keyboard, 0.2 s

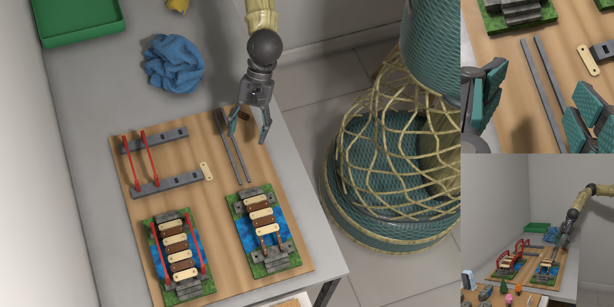R 67 1407 839, -16 81 -56, -96 0 27, 69. Camera 2299, 1 88 48, 100 -2 0

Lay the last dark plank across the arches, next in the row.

> a9 f6 w45 k1 e6
